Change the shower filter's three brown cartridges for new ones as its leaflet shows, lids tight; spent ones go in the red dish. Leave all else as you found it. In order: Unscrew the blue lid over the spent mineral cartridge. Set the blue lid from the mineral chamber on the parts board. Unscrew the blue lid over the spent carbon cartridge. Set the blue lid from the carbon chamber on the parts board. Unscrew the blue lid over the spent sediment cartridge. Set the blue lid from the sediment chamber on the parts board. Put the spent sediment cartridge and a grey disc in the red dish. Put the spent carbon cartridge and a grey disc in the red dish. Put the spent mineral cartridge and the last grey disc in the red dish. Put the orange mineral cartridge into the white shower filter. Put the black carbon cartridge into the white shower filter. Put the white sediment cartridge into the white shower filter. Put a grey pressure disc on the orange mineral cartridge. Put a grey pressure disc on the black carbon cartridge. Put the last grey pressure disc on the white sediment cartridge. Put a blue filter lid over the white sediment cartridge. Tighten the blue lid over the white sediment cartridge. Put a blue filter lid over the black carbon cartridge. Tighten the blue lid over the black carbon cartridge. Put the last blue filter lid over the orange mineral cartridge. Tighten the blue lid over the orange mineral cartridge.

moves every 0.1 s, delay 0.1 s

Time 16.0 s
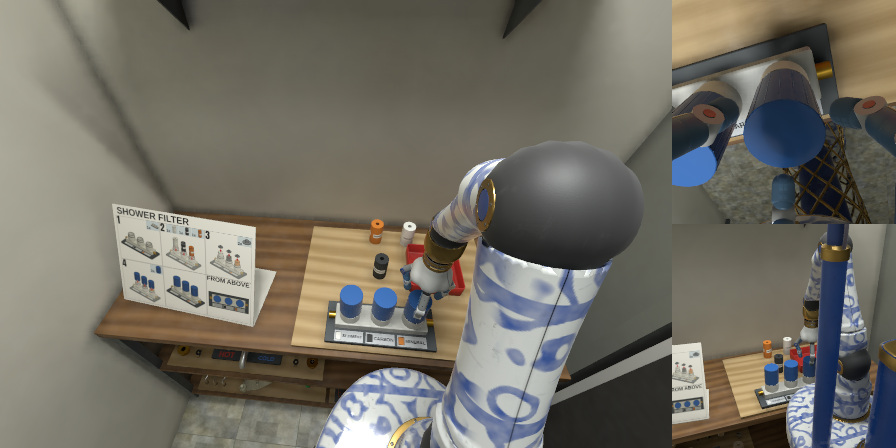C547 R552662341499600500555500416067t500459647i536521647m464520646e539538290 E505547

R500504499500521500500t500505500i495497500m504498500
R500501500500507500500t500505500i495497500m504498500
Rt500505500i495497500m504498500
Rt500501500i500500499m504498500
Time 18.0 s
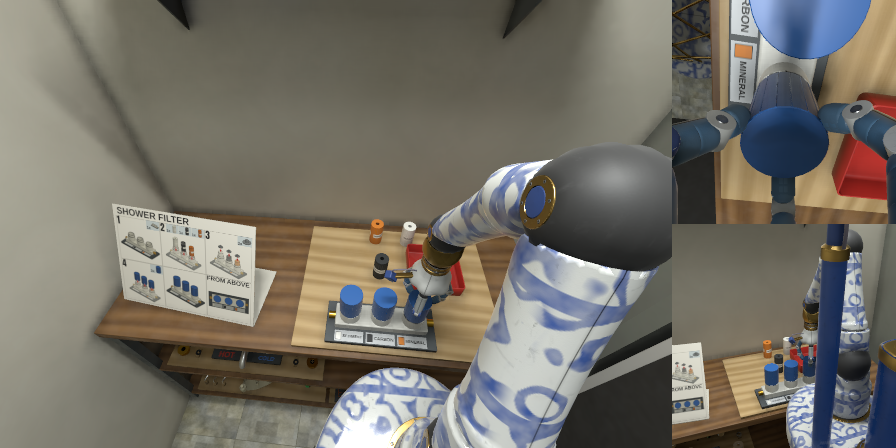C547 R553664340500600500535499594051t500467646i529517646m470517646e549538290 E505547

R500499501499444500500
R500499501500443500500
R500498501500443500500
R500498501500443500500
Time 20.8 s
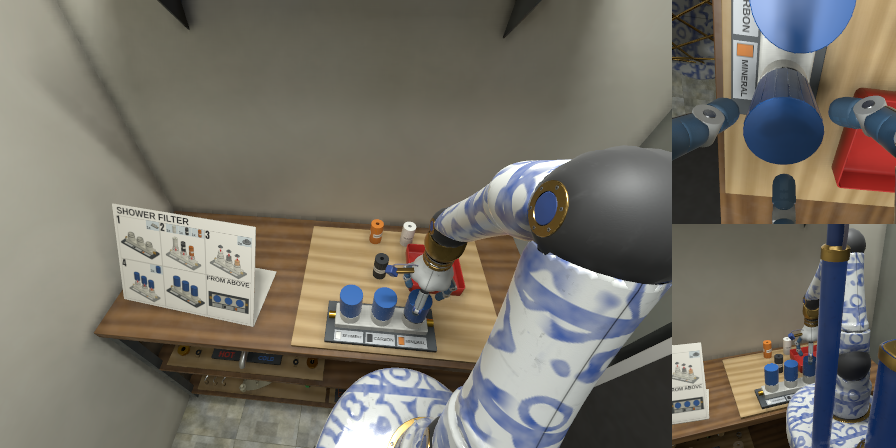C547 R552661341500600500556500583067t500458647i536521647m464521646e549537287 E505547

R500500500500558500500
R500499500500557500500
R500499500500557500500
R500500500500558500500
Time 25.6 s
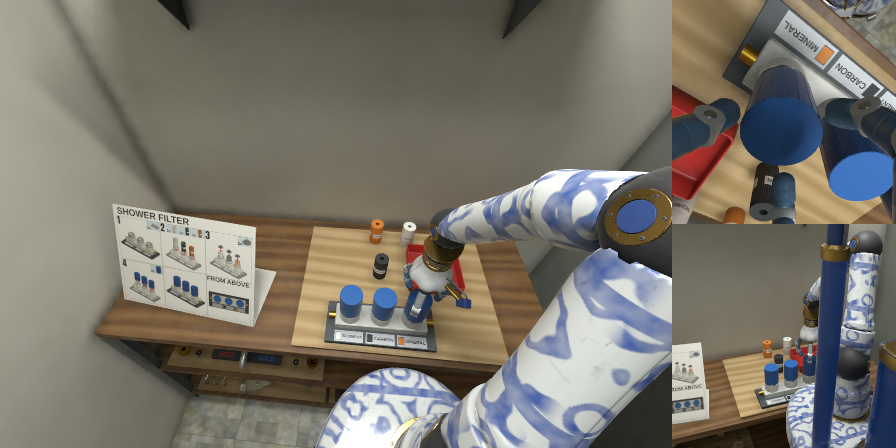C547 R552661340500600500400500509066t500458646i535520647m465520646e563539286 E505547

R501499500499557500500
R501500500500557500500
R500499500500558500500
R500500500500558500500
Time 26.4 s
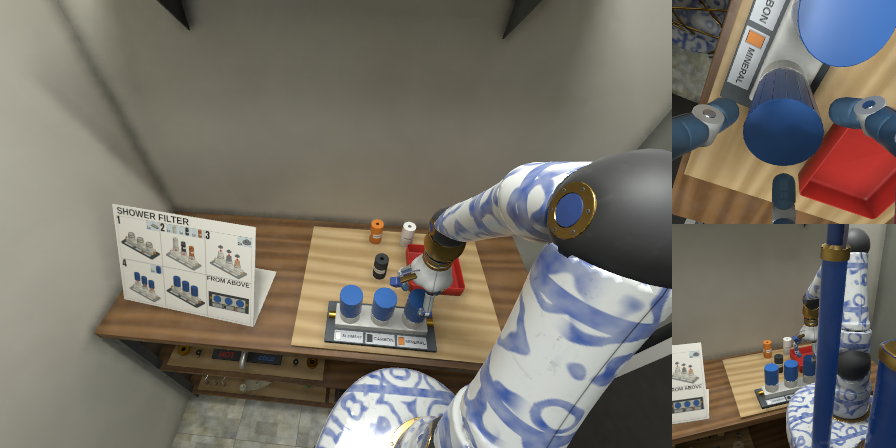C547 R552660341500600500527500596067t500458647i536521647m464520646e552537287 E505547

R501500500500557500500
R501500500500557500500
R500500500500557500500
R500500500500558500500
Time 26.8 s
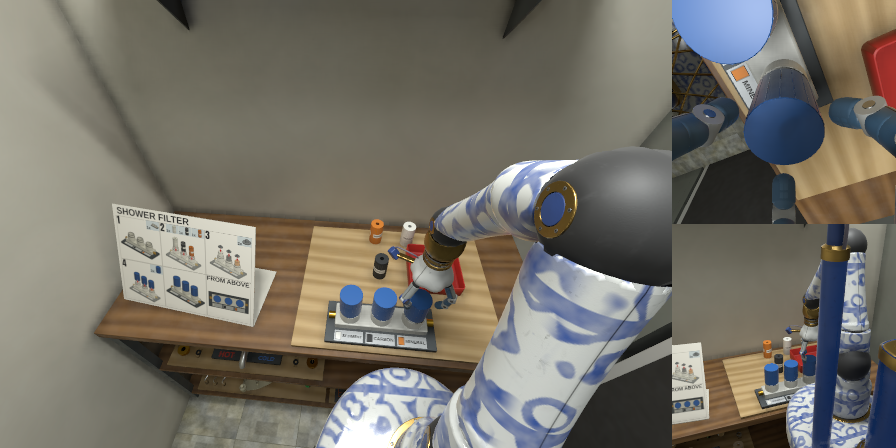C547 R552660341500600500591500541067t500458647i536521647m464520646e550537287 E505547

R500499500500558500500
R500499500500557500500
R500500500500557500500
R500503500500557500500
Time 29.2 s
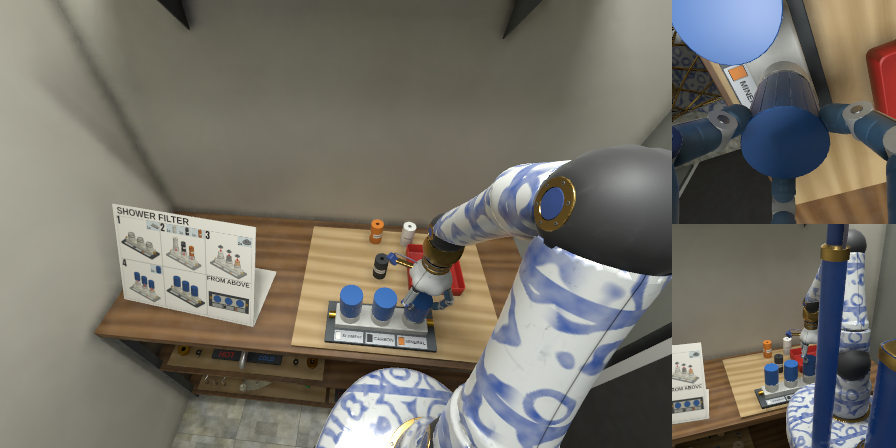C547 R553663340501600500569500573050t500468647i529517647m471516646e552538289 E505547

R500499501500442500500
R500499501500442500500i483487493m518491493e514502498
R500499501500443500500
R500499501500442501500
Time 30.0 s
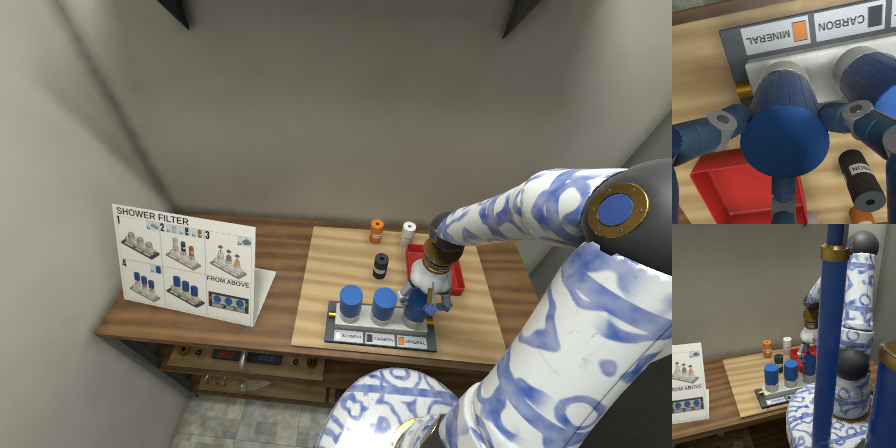C547 R553663341500600500423500563050t500467647i529517647m471516646e562539288 E505547

R498497500500442500500e518504496
R498496500501444501500
R499497500500452501500
R499499500500463500500
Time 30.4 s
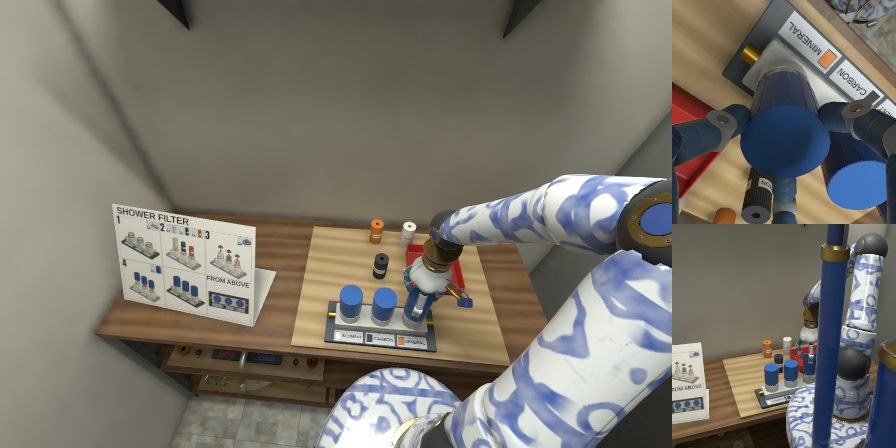C547 R553662341500600500401500483050t500467647i530516647m472517646e569541287 E505547

R499499500500479500500
hold
R500500500
hold
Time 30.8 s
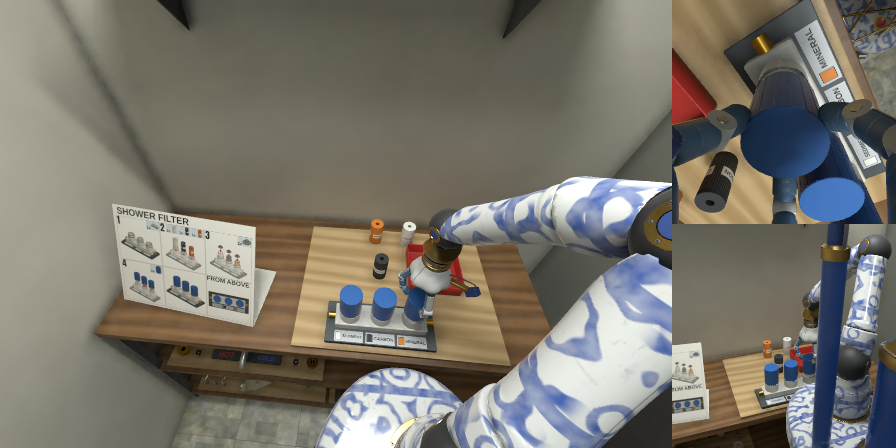C547 R553662341501600500409500458050t500467647i530516647m472517646e572543286 E505547

hold
hold
R499500500
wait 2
R500493500
R500483500
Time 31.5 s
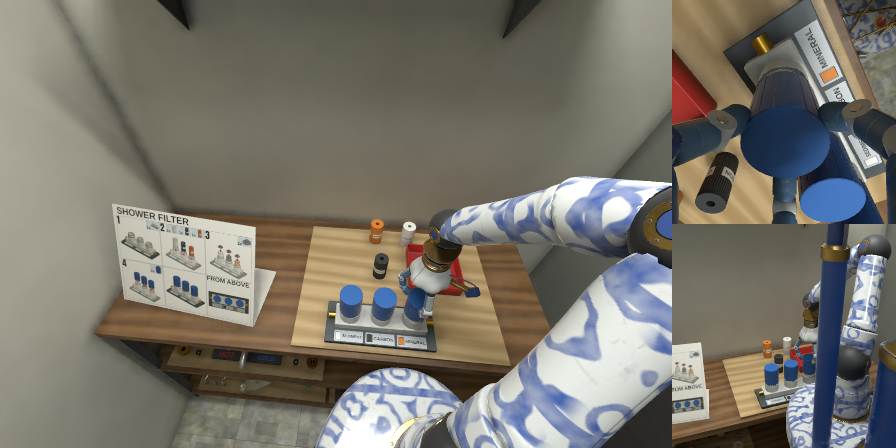C547 R552662341501600500409500458050t500467647i530516647m472517646e572543287 E505547

R500469500
R501457500
R504454499i482490493m516490494
R507458499500502500500
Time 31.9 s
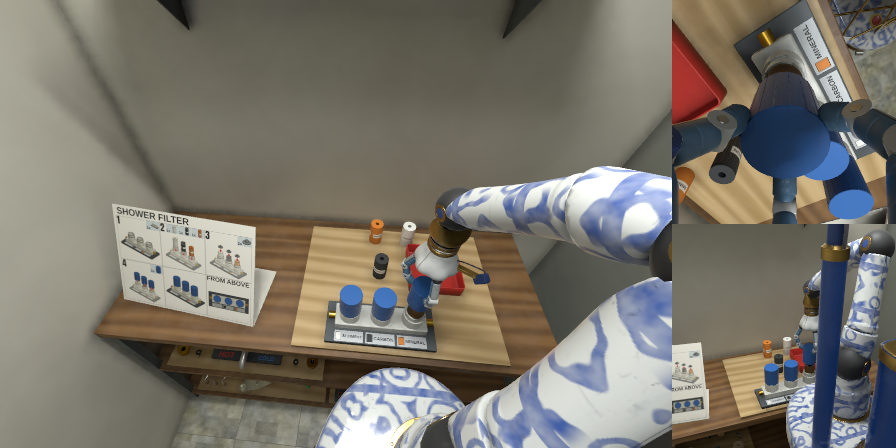C547 R553645341501600500409501458050t500467647i530516647m472517646e564536275 E505547

R514475498500517501500
R521495495500534501500
R530514494499545500500
R534528493499550500500
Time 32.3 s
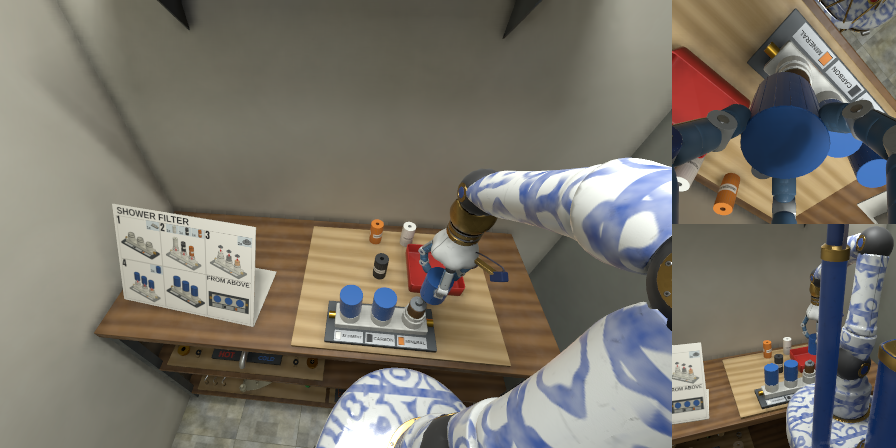C547 R560640339500600501400500492050t500467647i530517647m472516646e558534270 E505547

R535536493499552500500e526509513
R534539492500554500500e526511515
R529541493500554499500e523512520
R522544495500553499500e519514525
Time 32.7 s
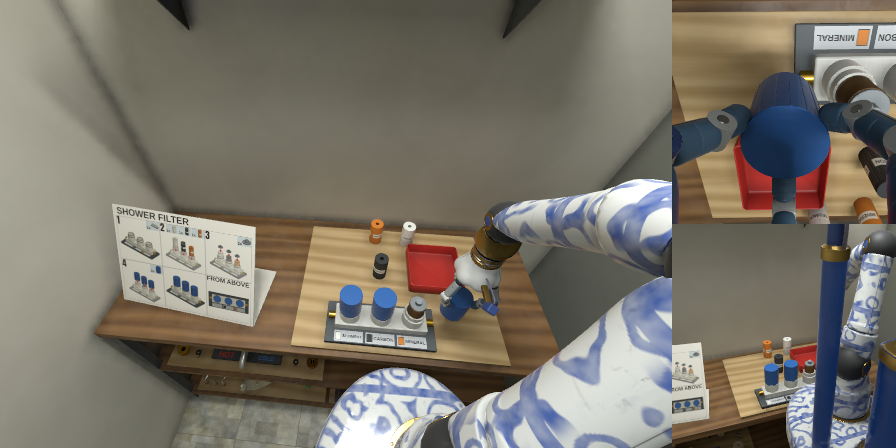C547 R575656336499600500425500566050t500467647i530517647m472516646e568538276 E505547

R514546497500551499500
R507544498500547499500
R503533499500535499500
R501521499500523499500
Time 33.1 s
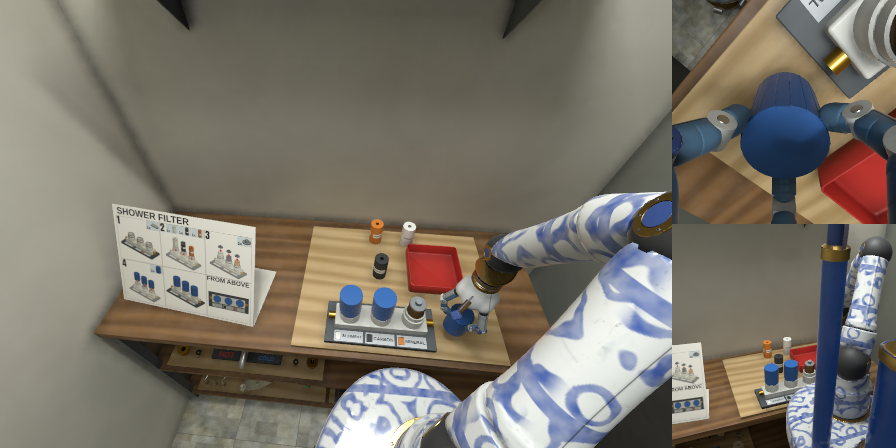C547 R580675335500600500488500599050t500467647i530517647m472516646e575544288 E505547

R500509499500511499500
R499502499
hold
hold
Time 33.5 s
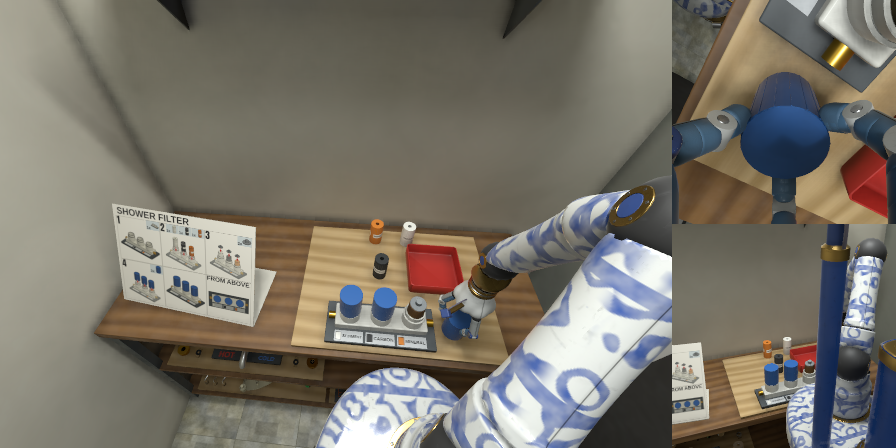C547 R580679335501600500503500600050t500467647i530517647m472516646e575547293 E505547

R500506500
R500513500
R500514500
R500511500t500511496i486491495m513493495
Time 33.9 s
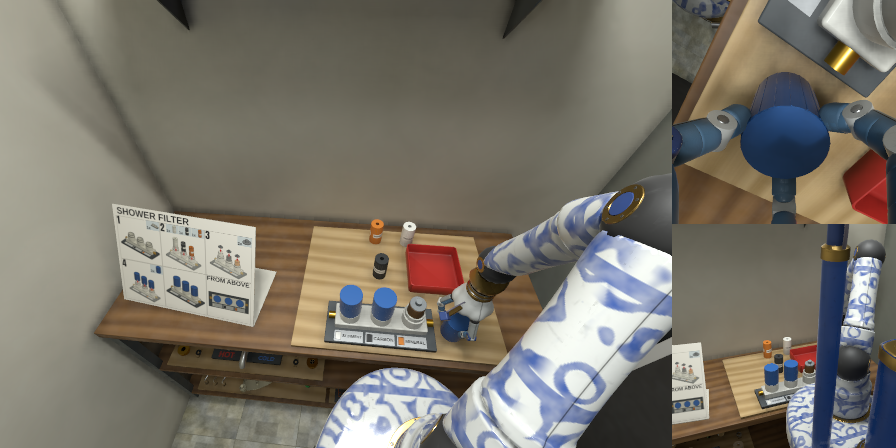C547 R580682335500600500502500600050t500467647i530517647m472516646e575548295 E505547

Rt500504499i495497499m504497499
Rt500499500i501500500m499500500
Rt500499500i501501500m499501500
Rt500498500i501501500m499501500
Rt500498500i502501500m498501500
Rt500494500i505503500m495503500
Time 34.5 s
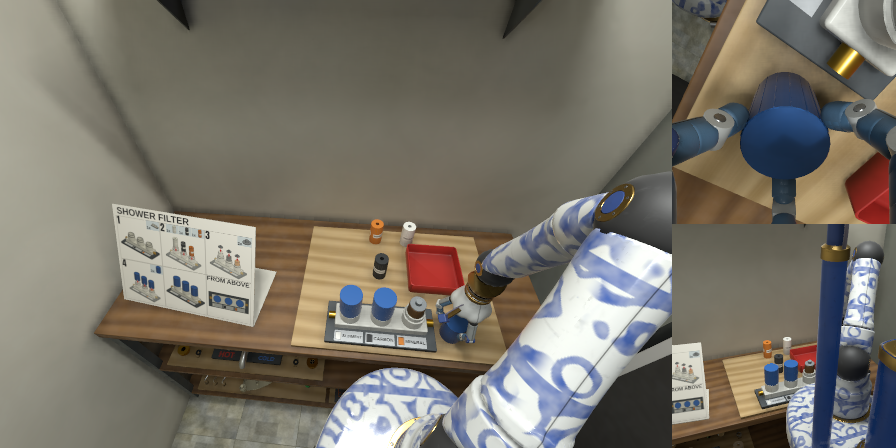C547 R580684335501600500502500600055t500465647i531518647m470518646e576550298 E505547

Rt500492500i506504500m493504500
R500500500t500494500i504503500m495503500
Ri502501500
hold
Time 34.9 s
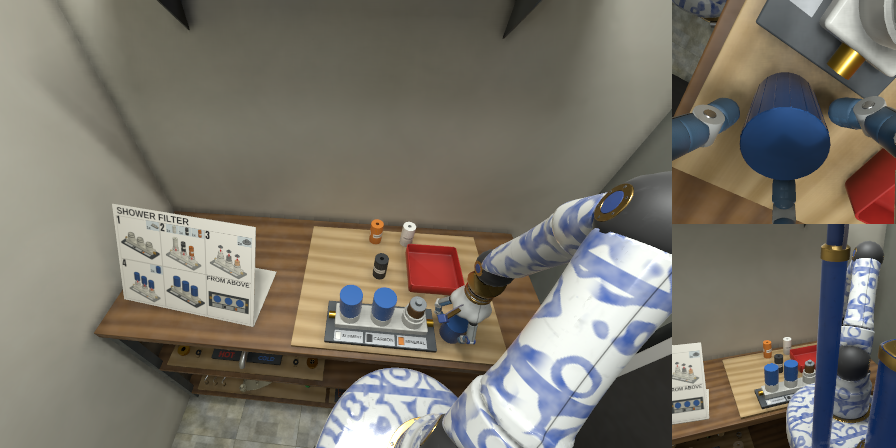C547 R580684335501600500502500600069t500457647i537521647m464521646e576550298 E505547

hold
R500493500
R500485500
R499473500
R498462501500501501500
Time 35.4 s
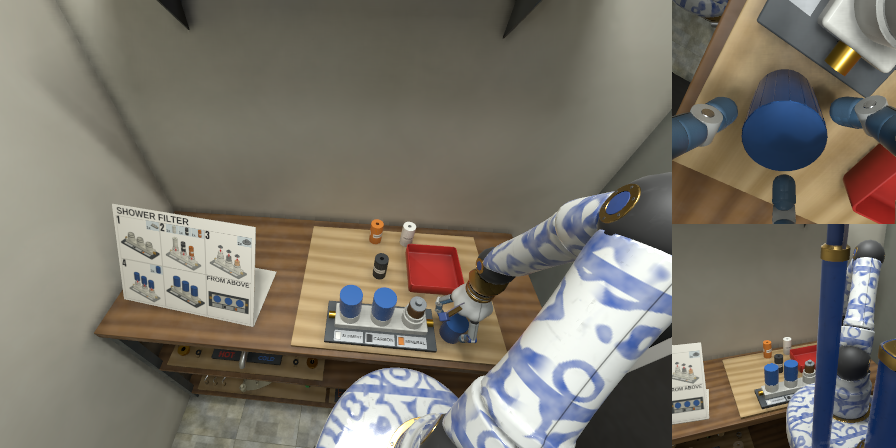C547 R580681335501600500502500600069t500457647i537521647m463521646e575548295 E505547

R491457502500504501500
R483458503500509500500t500501500i499500500m501500500
R473464504500525500500
R464472505500541501500
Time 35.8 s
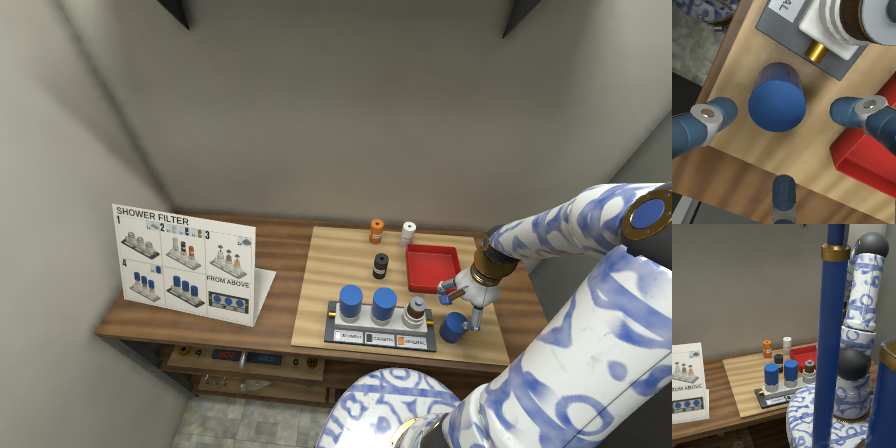C547 R576664336501600500509500600069t500457647i537521647m463521646e566539284 E505547

R457478507500547501500
R454483508500548501500
R452485508500548501500
R452485507500547501500
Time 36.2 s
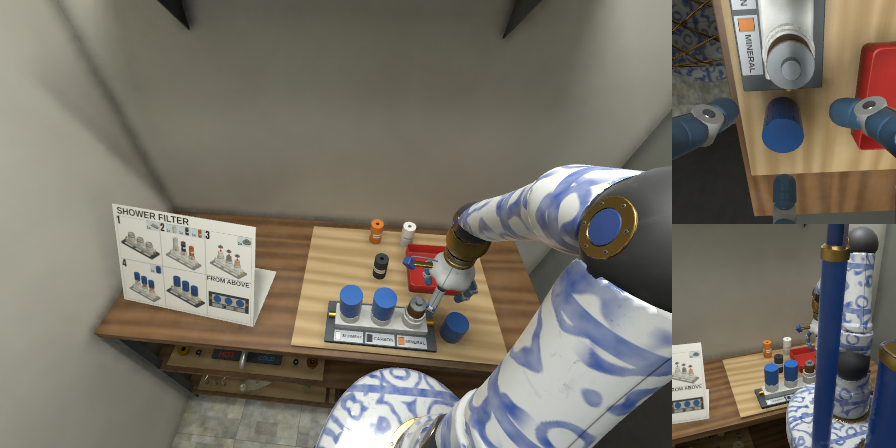C547 R559654338501600501569499573068t500458647i536521647m464521646e552535280 E505547

R453487507500547501500
R455491507500547502500
R464503506500548502500e498503511
R475515504500546501500
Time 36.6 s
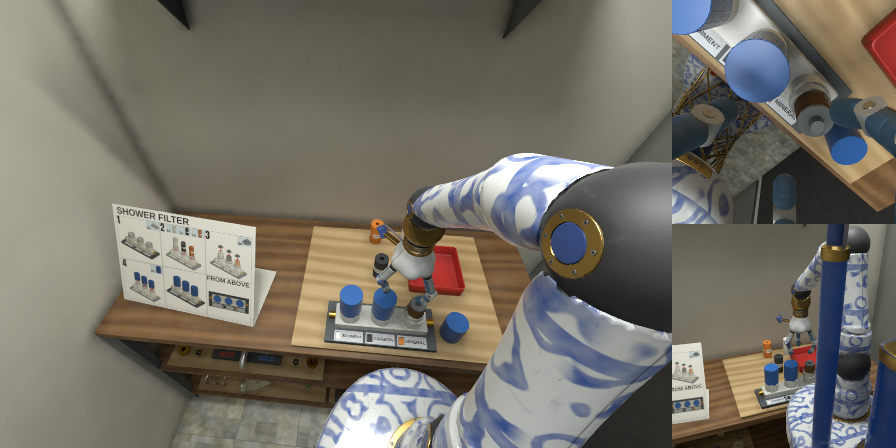C547 R538648341501600500600499510068t500458647i536521647m464521646e545534279 E505547

R487519502500534501500
R495516500500521501500
R500508500500510500500
R500502500
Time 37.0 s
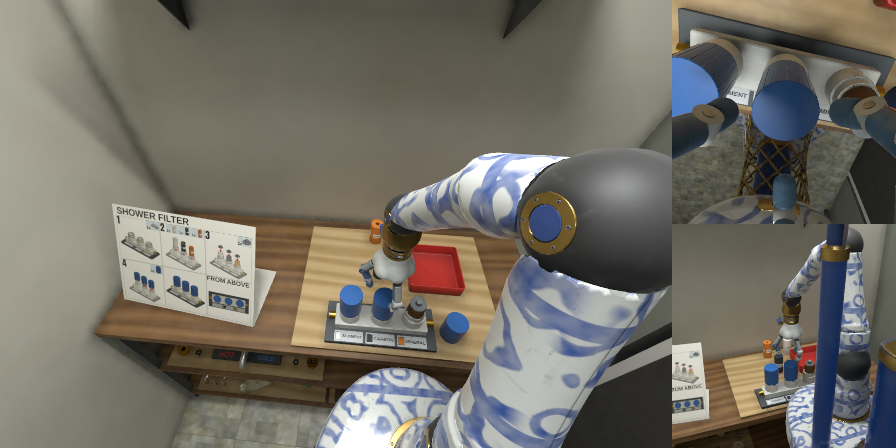C547 R531655342500600500591500458068t500458647i536521647m464521646e546536286 E504547

hold
hold
hold
hold
R501504500
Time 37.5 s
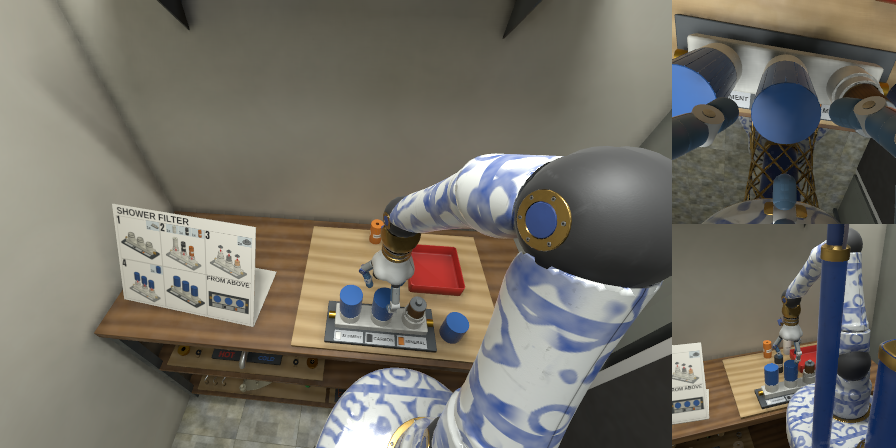C547 R531656342500600500590500457068t500458647i536521647m464521646e545536286 E505547

R501509501
R501516501
R501520500t500503500i498498500m502498500
R501517500t500505500i496497500m504497500
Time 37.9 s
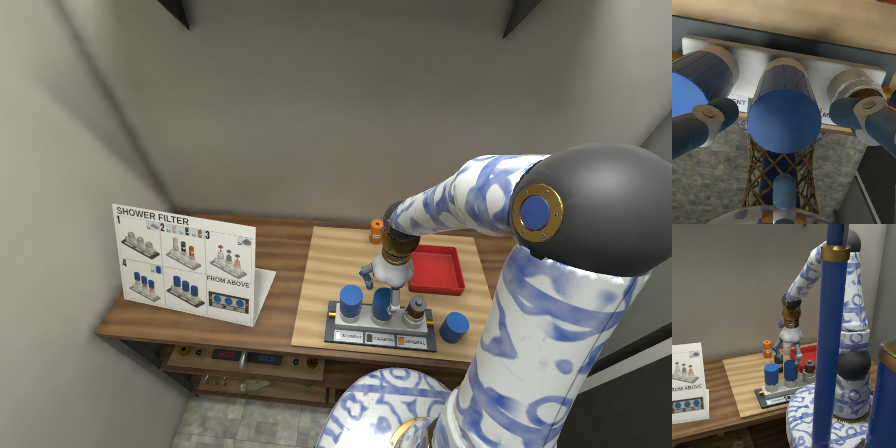C547 R532660342500600500590499457068t500458647i536521647m464521646e546537290 E505547

R501512500t500505500i496497500
Rt500505500i495497500m504498500
R499501500t500505500i495498500m504498500
Rt500501500i495498500m504498500
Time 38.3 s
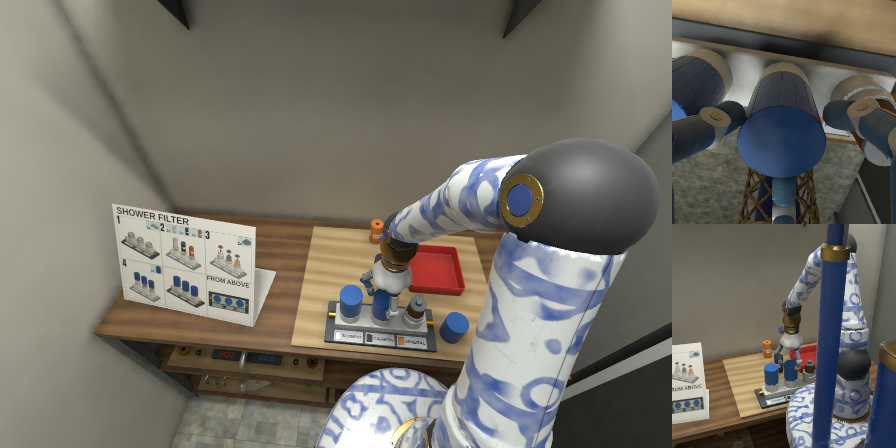C547 R532665342500600500590500457057t500464647i531518647m468518646e546539294 E505547

Ri495497500m504498500
Rt500504499i496497499m503498499
Rt500511497i490494496m510494497
R500500500500498500500t500516495i483490493m516490494
R500500500500487500500t500517495i481489492m519489493
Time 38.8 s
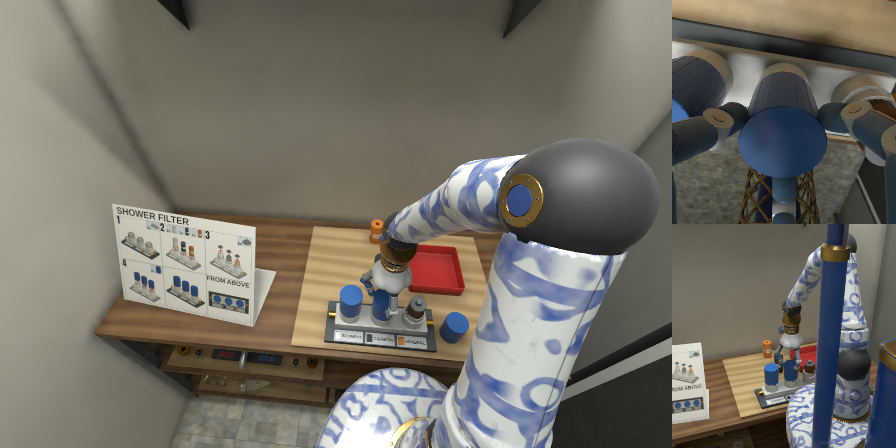C547 R532665343500600500590500457052t500465647i529517647m470517646e546539294 E505547

R500499500500476500500t500516495
R500499499500470500500i483487493m520491493
R500499499500469501500i486484493m522494493
R500499499500469501500i486483493
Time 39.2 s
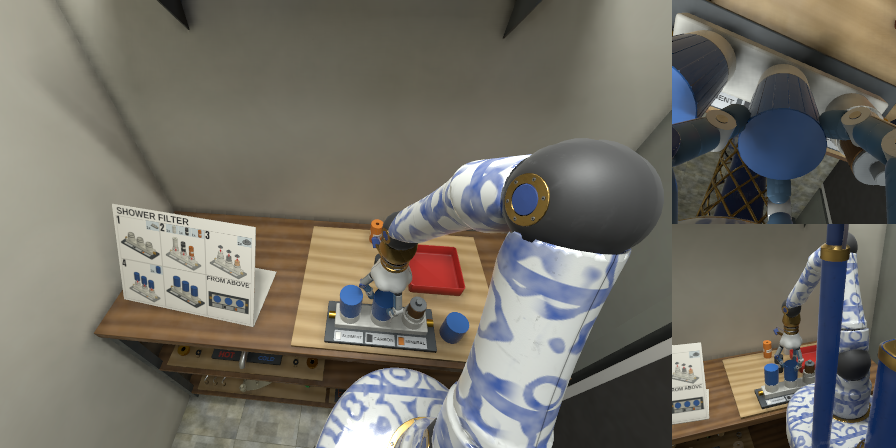C547 R532665343500600500600500491050t500467646i525520646m469514646e549540294 E505547

R500499499500470500500e510501500
R500499499501481500500
R500499500
R500499501500499500500
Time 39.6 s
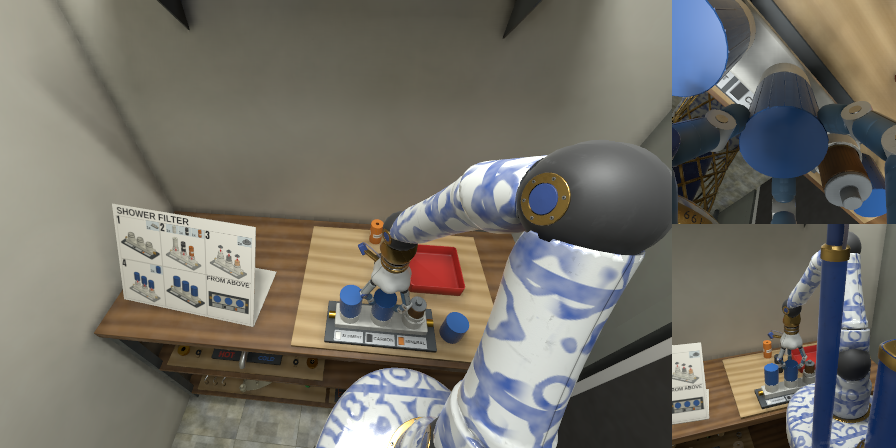C547 R532665342500600500597500524050t500467646i529517647m472516646e551540294 E505547

hold
hold
R500499500500485500500t500515495m517492493
R500499501500469500500t500514496i484487493m516493494
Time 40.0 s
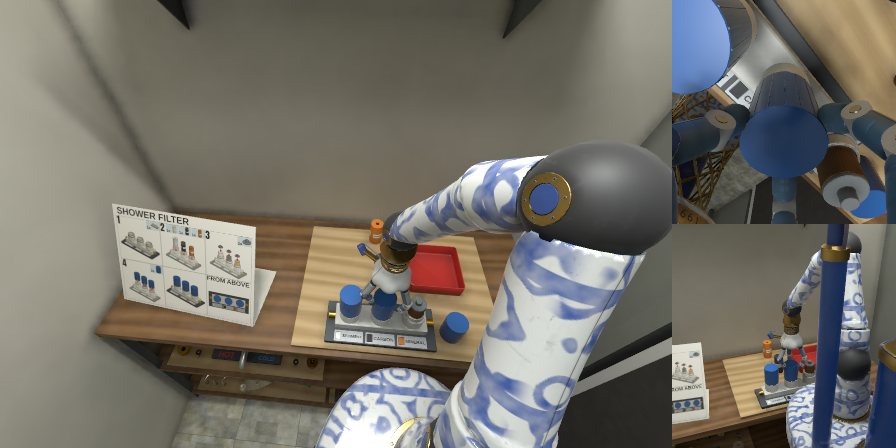C547 R532665342500600500597500525050t500467646i529516647m472517646e551540295 E505547

R500499501500458500500t500513496i485488493m515494494
R500499501500451501500t500512496i486488494m515494495
R500499501500448501500i486489494m514494495e518505502
R500499501500448500500
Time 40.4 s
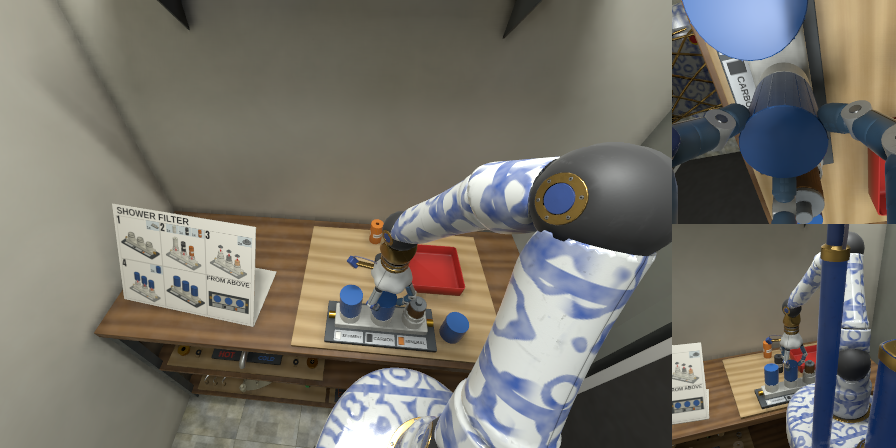C547 R532665343500600500558500581051t500466646i529516647m472517646e557542295 E504547

R499499500500447500500m513495496
R499499500500447500500t500512497i487490495e520507503
R499499500500448500500
R499499500500448501500
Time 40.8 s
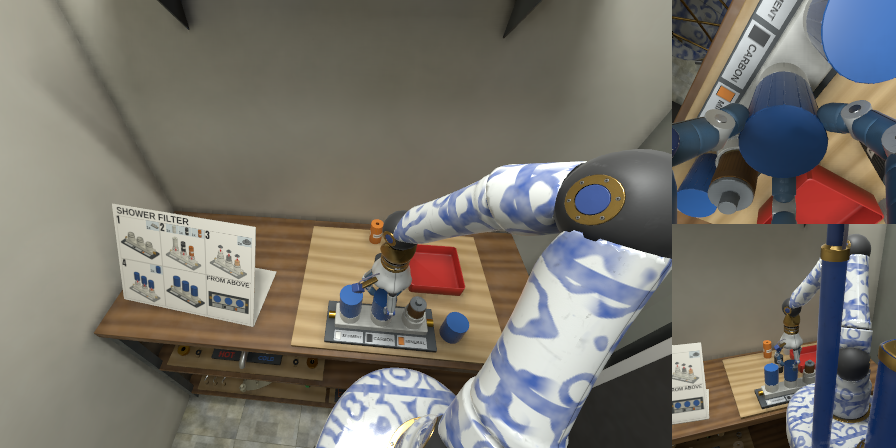C547 R532665343500600500492500600051t500466646i529516647m472517646e563544296 E504547

R499499500500447501500
R499499500501447500500e523512504
R499499500501448500500
R499499500500448500500
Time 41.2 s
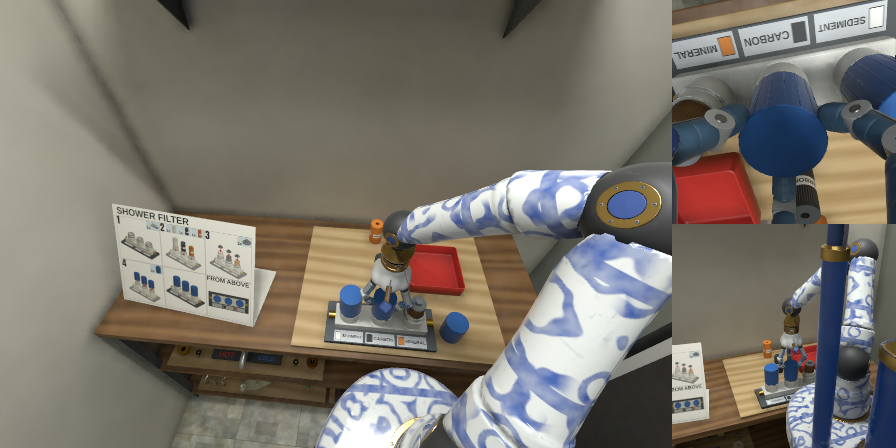C547 R532665343500600500417500556051t500466647i529516647m472517646e575550299 E504547

R499499500500447500500
R499499500500447500500e523517504
R499499499500448501500
R499499500500448501500
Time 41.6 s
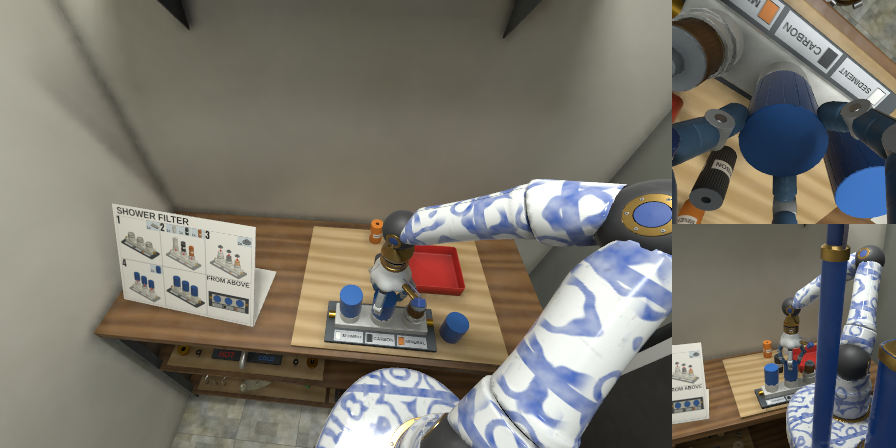C547 R531665343501600500401501489051t500466647i530516647m472517646e581555300 E505547

R499499500501447500500
R499499499501448500500m511494496e518519505
R500499499500455500500
R500499500500463500500t500509497i489493496m508495497
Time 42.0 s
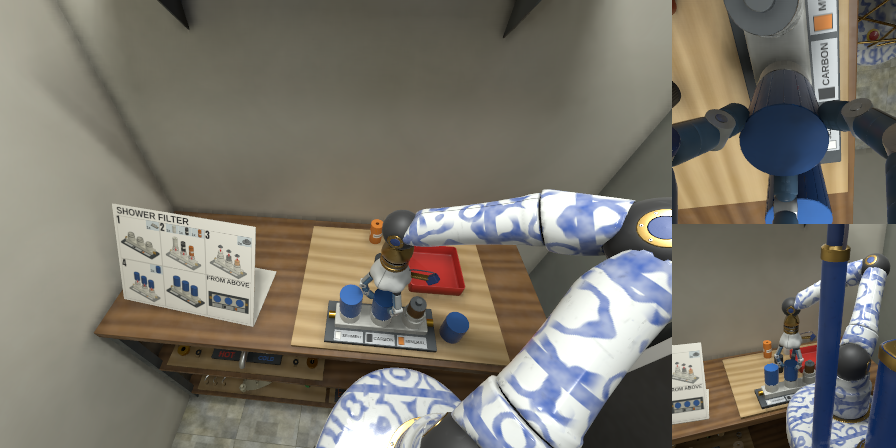C547 R531665343500600500438500421051t500466647i531516647m473517646e590563302 E505547

R499499500500475500500t500503499i496497499m503498499
R499499500500485501500t500499500i501500500m500501500
R500498500t500498500i501500500m499501500
R500496500500501500500t500498500i501500500m499501500
